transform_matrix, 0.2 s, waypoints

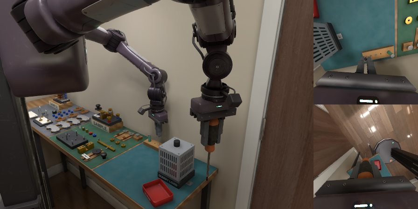R 431 -249 334, 0 0 -100, -100 -1 0, 29. L 444 215 120, 5 2 -100, -18 98 1, 8. Base. Camera 116 -721 647, 30 88 -36, 94 -33 -1
right matrix: 0.013 -1.000 -0.001 0.431 -1.000 -0.013 0.004 -0.249 -0.004 0.001 -1.000 0.334; gripper: 0.029
left matrix: -0.982 -0.180 0.051 0.444 -0.180 0.984 0.017 0.215 -0.053 0.008 -0.999 0.120; gripper: 0.008
base: 0.000 0.000 0.000

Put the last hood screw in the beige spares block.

right matrix: 0.013 -1.000 -0.001 0.431 -1.000 -0.013 0.003 -0.249 -0.003 0.001 -1.000 0.334; gripper: 0.000
left matrix: -0.977 -0.206 0.060 0.445 -0.206 0.979 0.011 0.256 -0.061 -0.001 -0.998 0.091; gripper: 0.000
